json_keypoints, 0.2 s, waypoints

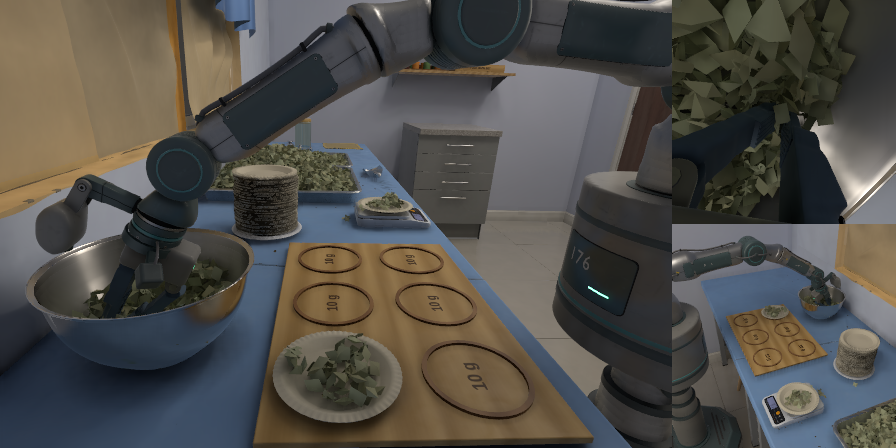R 886 81 33, 46 4 -88, 88 8 47, 7. Base. Camera 617 531 342, -6 -94 -33, -100 5 3
{"arm": {"points": [830.7, 75.6, 139.5, 874.5, 79.4, 27.0, 898.3, 81.7, 39.6]}, "base": [0.0, 0.0, 0.000]}

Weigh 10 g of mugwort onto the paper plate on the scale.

{"arm": {"points": [830.9, 75.6, 141.6, 873.9, 79.4, 28.7, 899.0, 81.7, 41.9]}, "base": [0.3, -0.6, 0.000]}
